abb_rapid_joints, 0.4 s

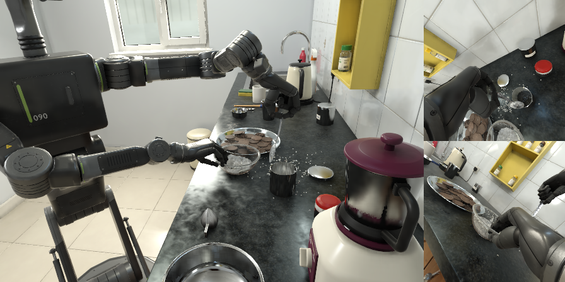R joints 60 -19 -93 66 -150 15 -147, 323 404 960, 11 57 -82, 14 80 58, 0, tips 16 41 124, 22 54 125, 5 56 125, -12 63 121, -27 52 109. L joints 85 68 -70 90 51 -98 74, 496 517 1130, 0 0 -100, -50 -87 0, 0, tips 18 -39 106, 19 -53 107, 6 -45 62, -10 -43 56, -22 -42 51. Torso joints 369. Camera 980 -40 1410, -76 50 -42, 57 82 -6
T_ROB_R: MoveAbsJ [59.8,-19.3,-93.5,66.1,-150.5,14.8,-147.2], vmax, fine, tool0;
T_ROB_R: g_MoveTo 0.0;
T_ROB_R: Set_thumb [15.7,40.9,123.8];
T_ROB_R: Set_index [22.0,54.2,125.4];
T_ROB_R: Set_middle [4.7,56.5,124.9];
T_ROB_R: Set_ring [-12.4,62.5,121.1];
T_ROB_R: Set_little [-27.3,52.5,109.2];
T_ROB_L: MoveAbsJ [85.5,68.0,-69.9,90.4,51.1,-97.6,73.9], vmax, fine, tool0;
T_ROB_L: g_MoveTo 0.0;
T_ROB_L: Set_thumb [17.5,-39.4,105.5];
T_ROB_L: Set_index [19.1,-52.6,107.1];
T_ROB_L: Set_middle [6.4,-45.1,62.4];
T_ROB_L: Set_ring [-9.9,-42.9,56.0];
T_ROB_L: Set_little [-21.9,-41.9,50.8];
Set_torso [369.4];

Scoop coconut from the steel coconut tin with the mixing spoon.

T_ROB_R: MoveAbsJ [59.8,-19.3,-93.4,66.2,-150.4,14.8,-147.2], vmax, fine, tool0;
T_ROB_R: g_MoveTo 0.1;
T_ROB_R: Set_thumb [21.7,64.0,113.8];
T_ROB_R: Set_index [19.0,32.3,114.4];
T_ROB_R: Set_middle [4.7,51.5,122.7];
T_ROB_R: Set_ring [-11.4,59.5,120.1];
T_ROB_R: Set_little [-27.3,52.7,109.3];
T_ROB_L: MoveAbsJ [86.7,58.6,-70.7,81.1,46.5,-107.1,85.8], vmax, fine, tool0;
T_ROB_L: Set_thumb [18.0,-43.0,104.0];
T_ROB_L: Set_index [20.2,-48.8,104.4];
T_ROB_L: Set_middle [6.4,-44.4,63.0];
T_ROB_L: Set_ring [-10.0,-42.8,55.9];
T_ROB_L: Set_little [-21.2,-41.1,51.5];
